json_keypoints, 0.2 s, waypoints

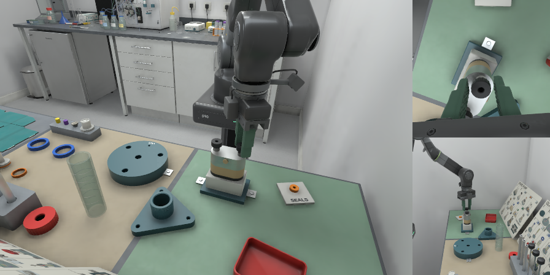R 512 138 986, 0 0 -100, 86 51 0, 32. Base. Camera 940 200 1279, -80 -27 -54, -34 94 2
{"arm": {"points": [512.4, 138.0, 1106.3, 489.9, 124.6, 986.3, 535.0, 151.2, 986.3]}, "base": [0.0, 0.0, 0.000]}

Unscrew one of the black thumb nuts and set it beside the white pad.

{"arm": {"points": [513.4, 138.5, 1106.2, 487.0, 137.3, 986.3, 539.3, 139.5, 986.2]}, "base": [0.1, 0.0, 0.000]}
